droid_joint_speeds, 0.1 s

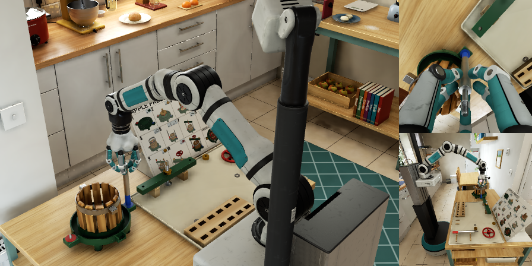R joints 1 50 72 0 58 -169, 722 -16 213, 0 0 -100, -98 22 0, 26, tips 0 -21 147, 20 -7 147, 12 17 146, -12 17 147, -20 -6 147. Torso joints 864. Base. Camera -493 864 1251, 60 -61 -52, -72 -70 0

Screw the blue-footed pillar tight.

[-0.01, 0.00, 0.00, 0.00, 0.01, 0.13, 0.90, 0.000, 0.017, 0.000, -0.015, 0.005, 0.000, -0.010, -0.015, 0.000, 0.011, -0.012, 0.000, 0.016, 0.005, 0.000, 0.000, 0.000, 0.000, 0.00]
